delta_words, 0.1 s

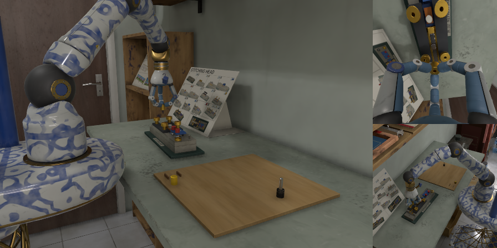R -99 222 1197, 1 100 -1, -96 1 28, 14, tips 0 -16 131, 13 7 132, -13 7 132. Base. Camera 351, 0 24 97, 100 1 0

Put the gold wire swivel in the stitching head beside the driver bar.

R left 10 down 16 away 41 tipaway 1 ccw 6 close 14t500505497i492495494m508496494
